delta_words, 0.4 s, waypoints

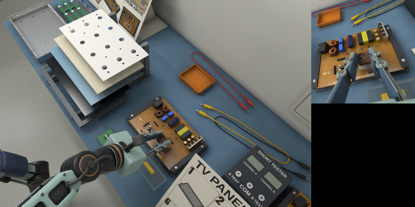R 14 682 284, 62 61 49, 62 0 -79, 27. Base. Camera 754, 0 85 52, 100 0 0

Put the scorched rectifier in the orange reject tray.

R right 2 up 22 away 6 tipaway 0 close 12 B500500500
